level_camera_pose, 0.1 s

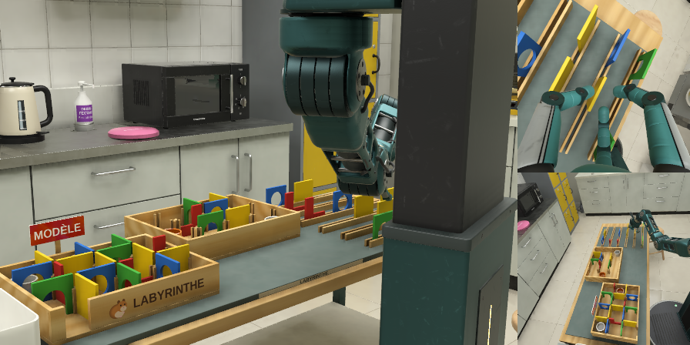R 319 374 1599, 35 88 31, 66 0 -75, 34, tips 0 -25 153, 22 13 152, -21 12 152. Base. Camera 486, 0 20 98, 100 0 0
R580594650535588531566500425034t500500500i500500500m500500500 B500500500

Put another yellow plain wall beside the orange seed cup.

R580596650535588531566500425034i500501500
